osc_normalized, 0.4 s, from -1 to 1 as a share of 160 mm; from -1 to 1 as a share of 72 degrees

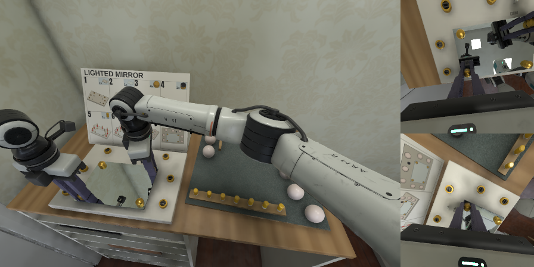R 493 82 874, 1 -1 -100, -100 1 -1, 21. L 445 288 875, 0 0 -100, -32 -95 0, 21. Base. Head -11 44. Camera 151 -16 1346, 71 -14 -70, -19 -98 0

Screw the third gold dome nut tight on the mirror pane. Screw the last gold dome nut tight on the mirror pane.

[-0.004, -0.001, 0.000, -0.001, -0.002, -0.034, 0.44, -0.002, 0.000, 0.000, 0.000, -0.004, -0.041, 0.44, 0.000, 0.000, 0.000, 0.000, 0.000]
